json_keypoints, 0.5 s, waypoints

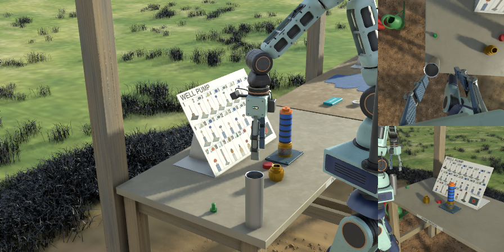R 218 329 1055, 0 0 -100, 65 -76 0, 81. Base. Camera -872 1195 1656, 81 -46 -35, -51 -86 -4
{"arm": {"points": [217.1, 329.1, 1175.3, 185.0, 367.2, 1055.1, 250.2, 290.7, 1055.4]}, "base": [0.0, 0.0, 0.000]}

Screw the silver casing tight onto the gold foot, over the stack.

{"arm": {"points": [197.4, 358.0, 1144.7, 163.4, 396.5, 1025.1, 230.9, 322.0, 1024.2]}, "base": [-0.1, 0.3, 0.000]}
